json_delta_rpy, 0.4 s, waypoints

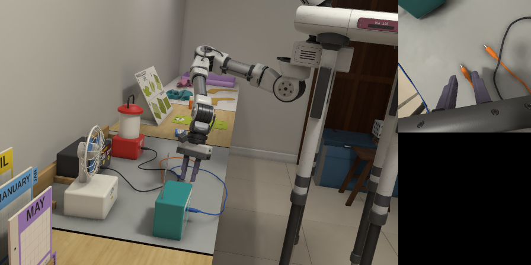R 477 360 839, 2 26 -96, 100 -4 1, 27. Base. Camera 38 1517 1367, 33 -90 -28, -92 -37 11

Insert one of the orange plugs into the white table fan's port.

{"arm": {"position": {"x": 0.8, "y": 1.1, "z": -44.5}}, "base": {"forward": 0.1, "left": -0.1, "turn_left": 0.0}}
